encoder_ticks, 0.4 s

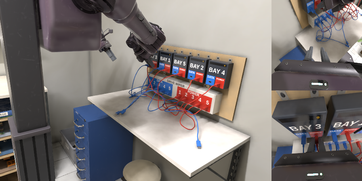R joints 60 -13 -73 56 -32 -70 103, 617 182 218, 71 0 -71, 0 -100 0, 11. L joints 67 98 -84 115 -39 14 65, 449 357 241, 44 -44 -79, -70 -71 0, 26. Torso joints 860. Base. Camera -198 -737 453, 58 75 -31, 80 -59 5
2731,1898,1218,2681,1684,1256,3225,11,2810,3161,1092,3353,1601,2202,2784,26,860,0,0,2048

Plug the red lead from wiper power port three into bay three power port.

2745,1886,1211,2638,1702,1287,3211,0,2810,3151,1093,3342,1598,2203,2783,26,860,0,0,2048
